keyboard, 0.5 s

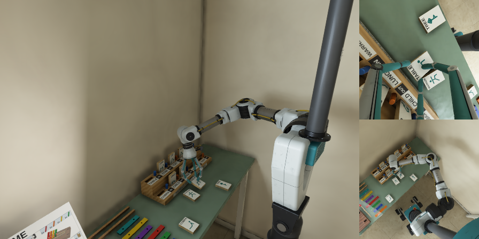R 93 793 1105, 22 96 -16, -15 -13 -98, 44, tips 0 -35 199, 12 7 195, -29 22 199. Base. Camera 847, 0 35 94, 100 0 0

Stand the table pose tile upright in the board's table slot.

> a70 r53 s17 i13 q2 j17 x15 middle -1 -1 0
